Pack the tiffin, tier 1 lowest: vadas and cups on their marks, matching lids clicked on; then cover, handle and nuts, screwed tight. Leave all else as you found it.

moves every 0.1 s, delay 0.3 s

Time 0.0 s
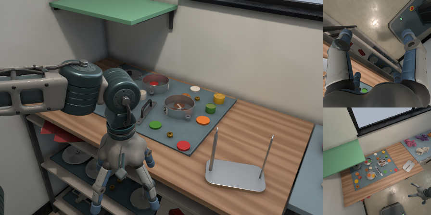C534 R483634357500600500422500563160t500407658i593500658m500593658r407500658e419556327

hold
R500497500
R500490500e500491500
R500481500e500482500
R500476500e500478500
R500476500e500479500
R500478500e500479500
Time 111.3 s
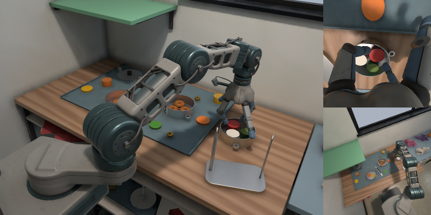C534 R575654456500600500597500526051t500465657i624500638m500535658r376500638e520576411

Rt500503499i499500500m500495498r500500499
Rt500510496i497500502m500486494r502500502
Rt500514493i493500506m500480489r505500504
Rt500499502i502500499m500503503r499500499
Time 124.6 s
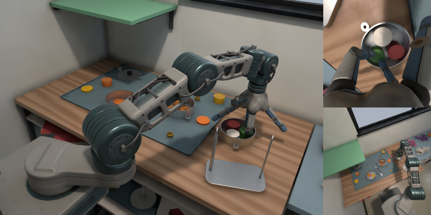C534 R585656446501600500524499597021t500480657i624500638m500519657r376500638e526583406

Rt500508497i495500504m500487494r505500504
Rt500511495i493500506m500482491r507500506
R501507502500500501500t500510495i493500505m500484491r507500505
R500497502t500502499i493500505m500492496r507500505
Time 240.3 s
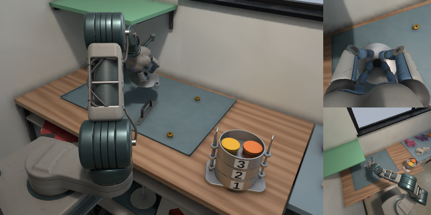C534 R488631509527578556505557418032t500476654i519500653m500527656r473500656e470556405

R531486456498495499500
R532486456498495499500
R532487456498495499500
R532487457498495499500
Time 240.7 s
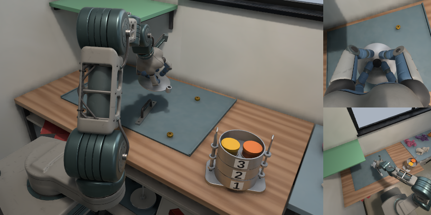C534 R501624487523579556509556417032t500476654i519500653m500527656r473500656e473549386

R533487457498494498500
R533488457498494498500
R533488458498494498500
R533488458498493498500
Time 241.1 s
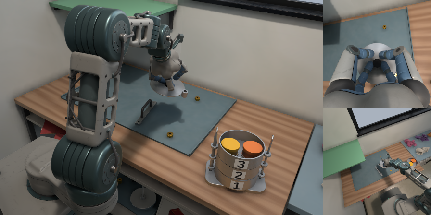C534 R514618468521580556516554417032t500476654i519500653m500527656r473500656e474545370

R534488458498492497500
R534489458498492497500
R534489458499492497500
R535489458499492497500
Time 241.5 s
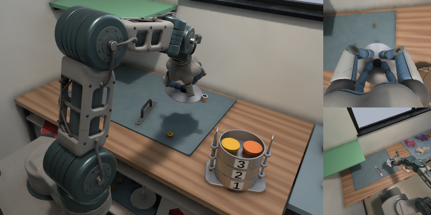C534 R527613449518581556526551418032t500476654i519500653m500527656r473500656e473543359

R535490458498492497500e515507490
R535492458498492497500e520509490
R535493458499492497500e524510490
R535495458499491496500
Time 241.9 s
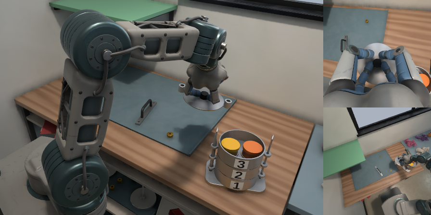C534 R541608430515581556539547421032t500476654i519500653m500527656r473500656e476544353

R534500460499491496500
R531503463500492497500
R525508471500494498500
R517513480500496499500
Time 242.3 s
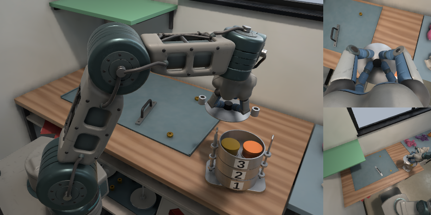C534 R554606413513582556550543425032t500476654i519500653m500527656r473500656e485548348

R508511491500498499500
R502505497
hold
hold
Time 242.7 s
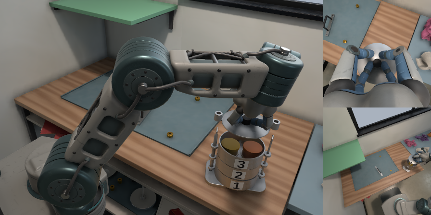C534 R564610400510582557558541430032t500476654i519500653m500527656r473500656e496552344

hold
hold
hold
hold
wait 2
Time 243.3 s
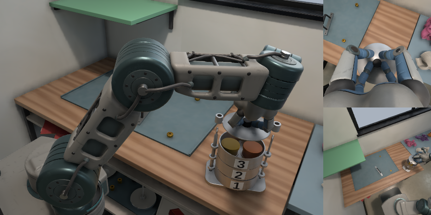C534 R565610399511582557558541430032t500476654i519500653m500527656r473500656e496553344

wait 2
R500507498
R500514497
R500516497
R500514499e500505497
R500509500
hold
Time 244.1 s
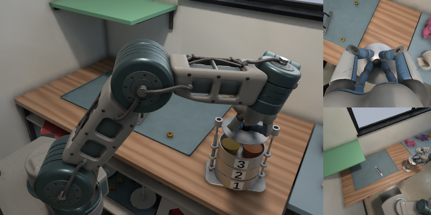C534 R564613399511582557559541430032t500476654i519500653m500527656r473500656e496553343

hold
hold
hold
R500510500
R500520500
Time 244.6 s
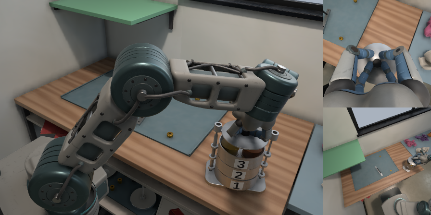C534 R565617398511582557558541430032t500476654i519500653m500527656r473500656e495554342

R500522500
R500518500
R500510500
hold
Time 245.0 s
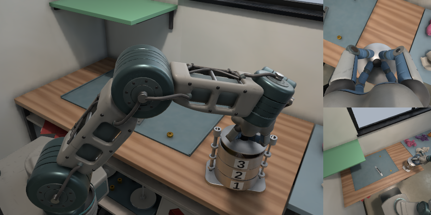C534 R565622398511582557558541430032t500476654i519500653m500527656r473500656e496555342

hold
hold
hold
hold
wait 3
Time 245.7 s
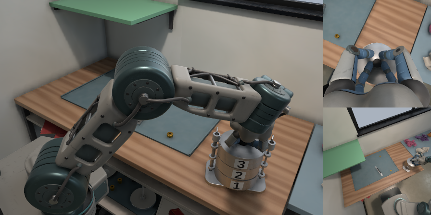C534 R565626398511582557558541430032t500476654i519500653m500527656r473500656e496556342

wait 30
Ri501500500m500492497r508500497
Rt500497502i505500502m500497499r503500499
Rt500493502i511500503m500503500r497500500
Rt500491502i513500503m500505501r495500501
Ri510500502m500505501r495500501
R500501500t500497501m500505502r495500502
R500497500i502500501m500505502r495500502
R500487500m500506502r495500502
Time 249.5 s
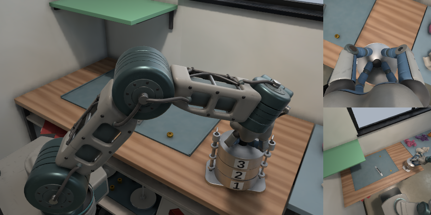C534 R565626399511582557559541430042t500468657i530500656m500530656r470500656e496556342

R499478502m500504501
R497473507499500501500m500500499r500500499
R493474516497501502500m500498499r501500499
R489480526495502504500
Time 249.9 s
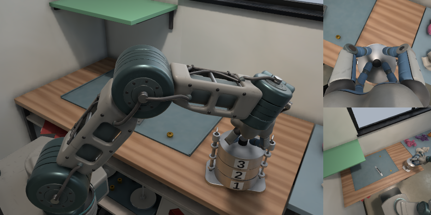C534 R565624398511582557558541430048t500467657i533500657m500534658r466500658e496555342

R481488533493503504500r501500500e494494519
R475498537492503504500
R469505537492503503500
R464511538492502502500
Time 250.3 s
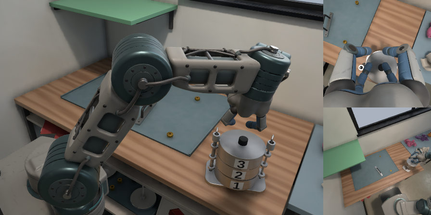C534 R562614405509584553556540427048t500467657i533500657m500534657r466500657e495552347

R462514537493501501500
R462515536493501501500
R463515536492502501500
R462515537492502502500
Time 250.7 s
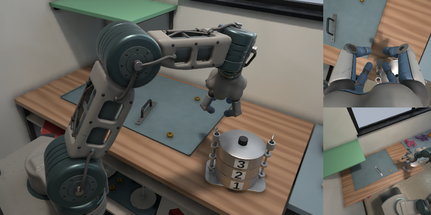C534 R548616423506591542551533420048t500467657i533500657m500533657r467500657e488549355

R461515537492502501500e495502524
R462515536492502501500e494506526
R462515536492501501500
R462515537493501501500
